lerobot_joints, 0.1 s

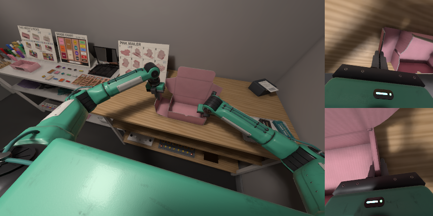R joints 52 32 -71 99 36 -82 62, 628 -132 18, 41 -3 -91, 2 -100 4, 11. L joints 58 36 -61 92 70 -92 48, 622 187 84, 0 -14 -99, 0 -99 14, 2. Torso joints 654. Base. Camera 125 21 639, 60 16 -78, 27 -96 0
{"right_j1.pos": 52.5, "right_j2.pos": 31.8, "right_j3.pos": -71.4, "right_j4.pos": 99.4, "right_j5.pos": 36.4, "right_j6.pos": -82.2, "right_j7.pos": 61.5, "right_grip.pos": 10, "left_j1.pos": 57.9, "left_j2.pos": 36.3, "left_j3.pos": -61.2, "left_j4.pos": 91.7, "left_j5.pos": 70.1, "left_j6.pos": -92.4, "left_j7.pos": 47.7, "left_grip.pos": 2, "t1.pos": 654.5, "forward.pos": 0.0, "left.pos": 0.0, "turn_left.pos": 0.0}

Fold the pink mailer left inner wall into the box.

{"right_j1.pos": 52.1, "right_j2.pos": 31.2, "right_j3.pos": -72.7, "right_j4.pos": 98.6, "right_j5.pos": 33.6, "right_j6.pos": -81.8, "right_j7.pos": 62.1, "right_grip.pos": 7, "left_j1.pos": 60.3, "left_j2.pos": 34.5, "left_j3.pos": -60.3, "left_j4.pos": 92.2, "left_j5.pos": 71.5, "left_j6.pos": -95.6, "left_j7.pos": 49.7, "left_grip.pos": 0, "t1.pos": 653.6, "forward.pos": 0.0, "left.pos": 0.0, "turn_left.pos": 0.0}
